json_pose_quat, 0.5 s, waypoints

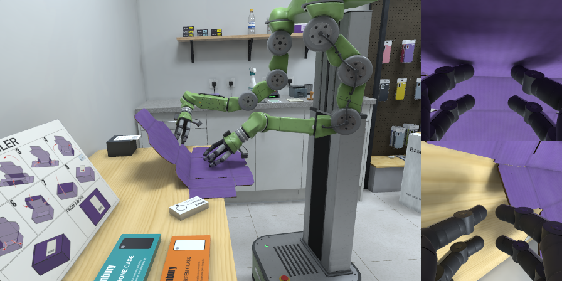R 577 -141 61, 24 71 -66, -31 70 64, 8, tips 18 -12 146, 18 12 146, -18 11 146, -18 -17 147. L 467 87 30, 82 -7 -57, 8 100 0, 36, tips 18 26 147, 18 -26 147, -18 -26 147, -18 26 147. Base. Camera 590 1178 404, -12 -96 -26, -99 13 -4
{"right": {"position": [0.577, -0.141, 0.061], "rotation": [0.175, -0.100, 0.906, 0.371], "gripper": 0.008, "thumb": [0.018, -0.012, 0.146], "index": [0.018, 0.012, 0.146], "middle": [-0.018, 0.011, 0.146], "ring": [-0.018, -0.017, 0.147]}, "left": {"position": [0.467, 0.087, 0.030], "rotation": [0.464, 0.035, 0.885, -0.020], "gripper": 0.036, "thumb": [0.018, 0.026, 0.147], "index": [0.018, -0.026, 0.147], "middle": [-0.018, -0.026, 0.147], "ring": [-0.018, 0.026, 0.147]}, "base": [0.000, 0.000, 0.000]}

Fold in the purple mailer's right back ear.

{"right": {"position": [0.593, -0.131, 0.041], "rotation": [0.136, -0.002, 0.943, 0.303], "middle": [-0.018, 0.012, 0.147], "ring": [-0.018, -0.012, 0.147]}, "left": {"position": [0.465, 0.089, 0.014], "rotation": [0.455, 0.034, 0.890, -0.019], "gripper": 0.041, "thumb": [0.021, 0.025, 0.147], "index": [0.018, -0.031, 0.149], "middle": [-0.018, -0.025, 0.147]}}
